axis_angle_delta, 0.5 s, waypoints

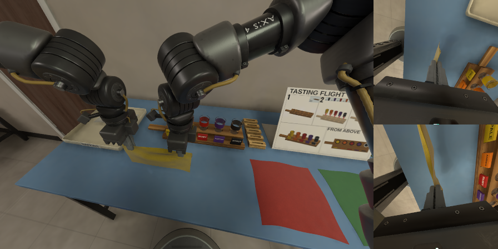R 375 19 994, 0 1 -100, 99 -14 0, 2. L 401 196 995, 0 0 -100, 99 -14 0, 2. Base. Head 0 43. Camera 133 0 1346, 73 0 -68, 0 -100 0

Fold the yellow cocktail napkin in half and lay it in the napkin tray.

right position: -0.1 0.1 0.1; gripper: 0.0
left position: 0.0 0.2 0.1; gripper: 0.0
base: 0.0 0.0 14.7
head: -0.2 0.0
